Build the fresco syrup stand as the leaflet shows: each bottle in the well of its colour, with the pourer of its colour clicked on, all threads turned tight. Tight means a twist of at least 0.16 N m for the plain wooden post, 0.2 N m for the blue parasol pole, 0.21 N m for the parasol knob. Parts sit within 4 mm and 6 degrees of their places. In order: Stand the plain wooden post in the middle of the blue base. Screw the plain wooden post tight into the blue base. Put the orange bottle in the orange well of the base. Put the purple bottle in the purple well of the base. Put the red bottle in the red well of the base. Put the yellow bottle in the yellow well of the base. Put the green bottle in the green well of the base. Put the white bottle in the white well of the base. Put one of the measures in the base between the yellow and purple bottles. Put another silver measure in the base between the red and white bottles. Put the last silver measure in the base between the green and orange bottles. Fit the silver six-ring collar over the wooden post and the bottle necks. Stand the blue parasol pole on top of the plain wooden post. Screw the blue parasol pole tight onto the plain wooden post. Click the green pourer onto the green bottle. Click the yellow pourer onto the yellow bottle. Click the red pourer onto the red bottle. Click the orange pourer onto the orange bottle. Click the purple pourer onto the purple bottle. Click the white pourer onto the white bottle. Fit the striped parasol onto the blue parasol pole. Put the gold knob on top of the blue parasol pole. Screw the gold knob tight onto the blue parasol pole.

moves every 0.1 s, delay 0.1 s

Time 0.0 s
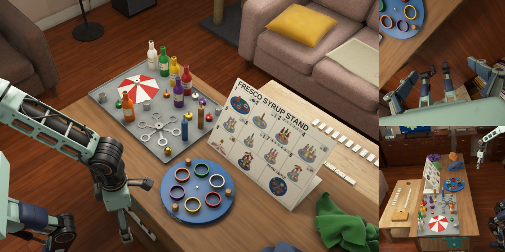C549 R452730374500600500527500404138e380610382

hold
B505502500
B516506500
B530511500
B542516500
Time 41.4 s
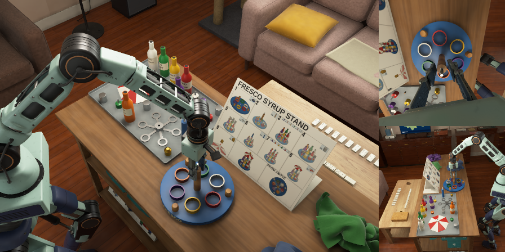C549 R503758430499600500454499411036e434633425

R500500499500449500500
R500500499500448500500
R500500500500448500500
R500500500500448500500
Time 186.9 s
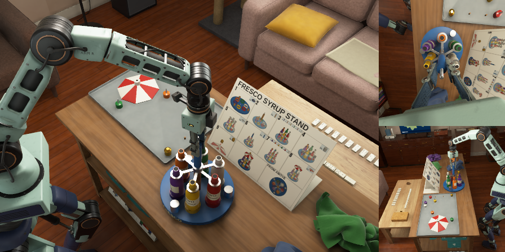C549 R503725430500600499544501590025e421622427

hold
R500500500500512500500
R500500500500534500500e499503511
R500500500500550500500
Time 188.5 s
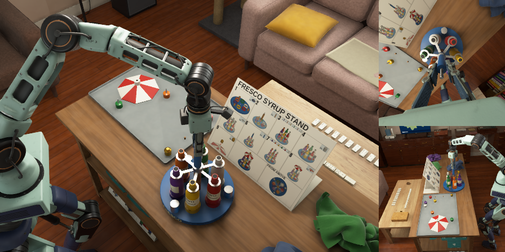C549 R503725430499600500505500400024e421631446

R501500500499554499500
R501500500499554499500e500513516
R501500500499554499500
R501500499499555500500e501515515
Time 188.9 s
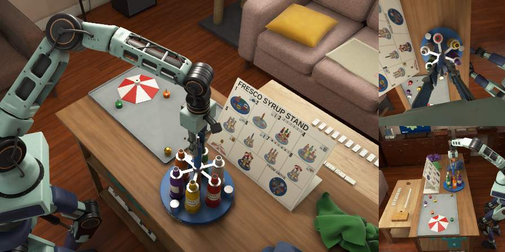C549 R503725430500600500430499429024e420636453

R501500499500555500500
R500500499500555500500e502515513
R500500499499554500500
R500500499499555500500
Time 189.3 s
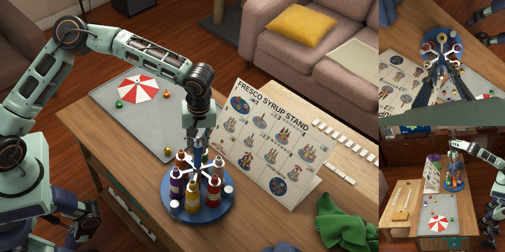C549 R503725430500600500400500503024e421642459

R500500499500556499500e501515511
R500499499500554499500
R500499500499554500500
R500499500499555500500e502515509
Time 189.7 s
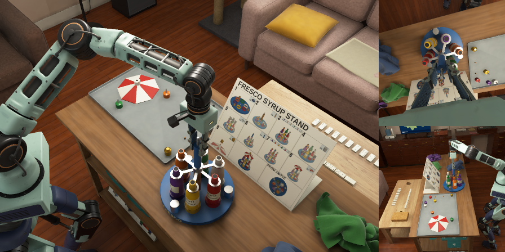C549 R503725430500600500436500577024e422648463

R499499500499554500500
R499499500500543500500
R499499500500520500500
hold
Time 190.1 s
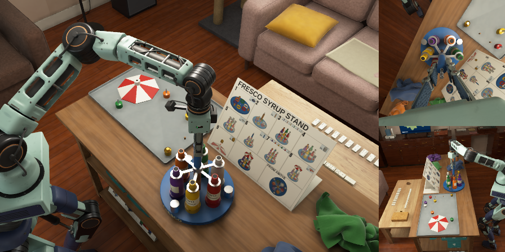C549 R503725430500600500499500600024e423653466

hold
R499499500500500500512
Re500504502
hold
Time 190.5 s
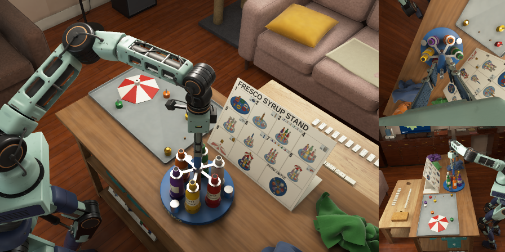C549 R503725430500600500500500600030e423653466

hold
R500500500500496500500
R500500500500477500500
R500500500500456500500
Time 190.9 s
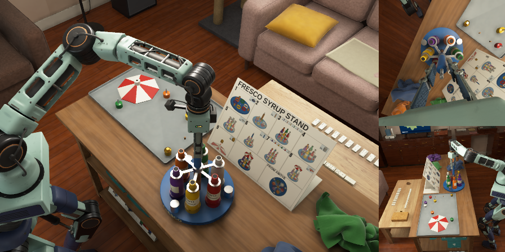C549 R503725430500600500494500600037e423654466

R500500499500447500500e497487494
R500500499499446500500
R500500500499446500500
R500500500500445500500e498486491
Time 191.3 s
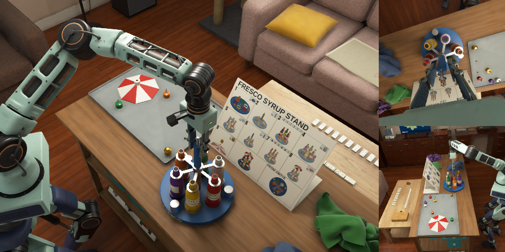C549 R503725430500600499424501565036e422649464

R501500500500446501500
R501500501500445501500
R500499500500446500500e498486490
R499499499500446500500
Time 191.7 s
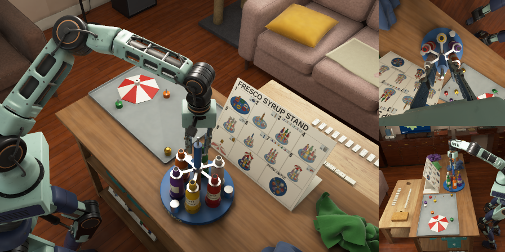C549 R503725430500600499401500488037e421642459

R500500500500446500500
R500500500500444501500e499488487
R500500500500445501500
R500500501500445500500
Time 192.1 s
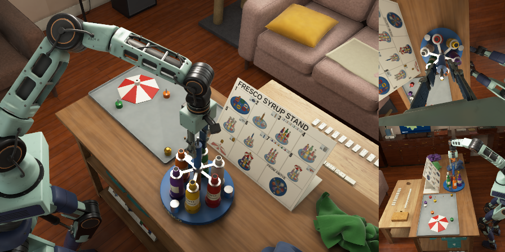C549 R503725430500600499442499418036e421636454

R500499500500446500500e499488486
R500499500500446500500
R501500500500445500500
R500500500500445501500e501492486
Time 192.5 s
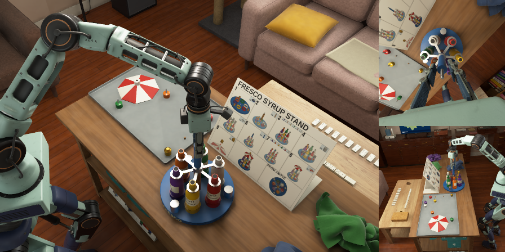C549 R503725430500600499532499405036e420629445

R500500500500445501500
R500500500500445500500
R500499499500447500500e499492487
R499500500500445500500
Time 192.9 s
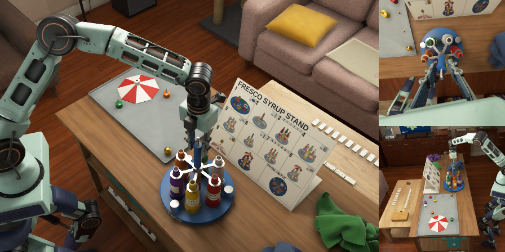C549 R503725430500600499587500450036e420627440

R500500501500445500500
R500500499500446500500
R500500499500446500500e501496488
R500500500499446500500
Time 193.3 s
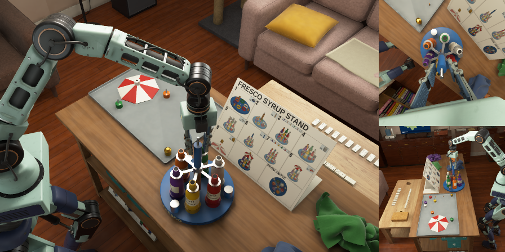C549 R503725430500600500595500531036e421624433

R500500501499445500500
R500499500500450501500
R500500499500469501500
R500500500
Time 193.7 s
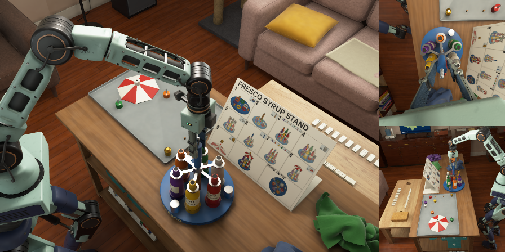C549 R503725430500600499547501588037e421622428

hold
R500500500500500500463
hold
hold
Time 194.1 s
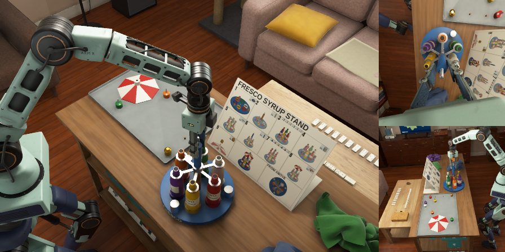C549 R503725430500600499544501590032e422622427

hold
R500500500
hold
R500500500500504500500
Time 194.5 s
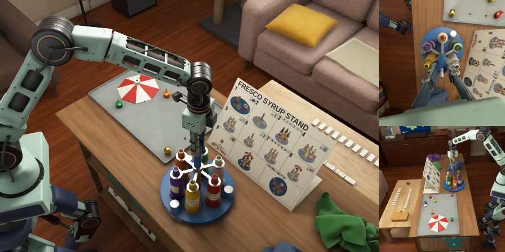C549 R503725430499600499544501590024e422622427

R500500500501523499500e498501508
R500500500501544499500
R500500501500553499500
R500500500500554499500
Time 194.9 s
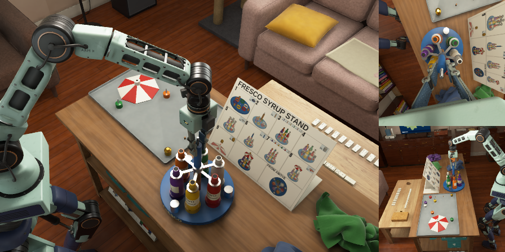C549 R503725430499600499585501553024e421623432

R500500500500554499500e498505515
R501500500500554499500
R501500501500554499500
R501500500500555499500e498506516
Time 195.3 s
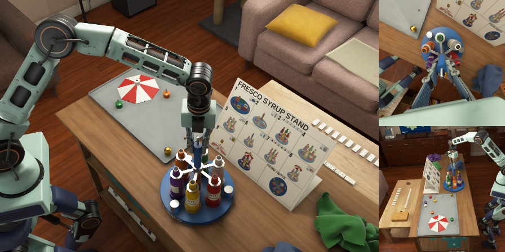C549 R503725430499600499599501483024e421625436

R500500500500554499500
R500500501499555499500
R501500500499554499500e498508517
R501500500499554499500
